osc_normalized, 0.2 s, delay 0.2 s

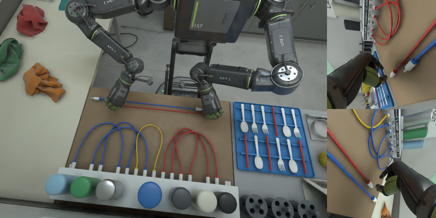R 390 -404 49, 2 -64 -77, 100 3 0, 10, tips 15 29 125, 15 65 126, 6 44 74, -10 40 66, -22 39 59. L 389 83 50, 1 64 -77, -100 2 0, 10, tips 15 -29 124, 15 -65 125, 7 -43 74, -9 -40 66, -22 -39 59. Base. Camera 724 -156 810, -40 -1 -92, -9 100 3

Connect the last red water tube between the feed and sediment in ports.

[-0.005, -0.007, -0.001, 0.000, 0.000, 0.000, 0.79, 0.000, 0.000, 0.000, 0.000, 0.000, 0.000, 0.000, 0.000, 0.000, 0.000, 0.000, 0.000, 0.000, 0.000, 0.000, 0.001, -0.001, -0.002, 0.000, 0.000, 0.000, 0.79, 0.000, 0.000, 0.000, 0.000, 0.000, 0.000, 0.000, 0.000, 0.000, 0.000, 0.000, 0.000, 0.000, 0.000, 0.000, 0.000, 0.000, 0.000]
